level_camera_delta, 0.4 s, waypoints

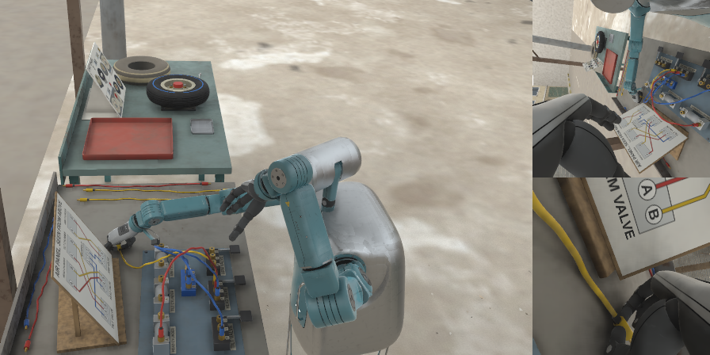R -429 1315 1766, -16 89 42, -94 -1 -34, 1, tips 18 35 105, 19 58 107, 6 44 69. L -28 761 1142, -57 81 -13, 14 -6 -99, 96, tips 15 12 123, 21 -106 124, 4 -106 125. Base. Camera 2153, 3 49 87, 100 -7 0

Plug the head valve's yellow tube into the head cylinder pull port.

R502491502499499499499t501514493i503484491m500500495 L500500500 B500500500
